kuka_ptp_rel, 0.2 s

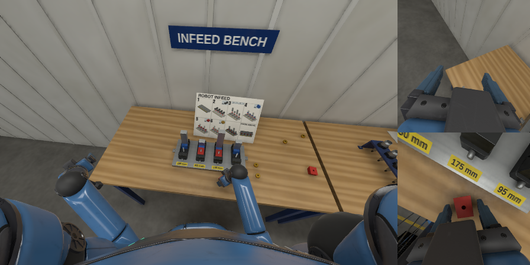R joints -8 -14 113 5 -86 -23, 385 -153 27, 19 12 -98, 51 -86 -1, 62. L joints 43 -10 138 0 -75 4, 393 507 265, 58 55 -60, 71 -70 5, 94. Torso joints 783. Base. Camera 105 -2 851, 61 -2 -80, -3 -100 0

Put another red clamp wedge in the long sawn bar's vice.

R: PTP_REL {A1 -0.02, A2 0.04, A3 -0.35, A4 0.00, A5 0.30, A6 -0.01}
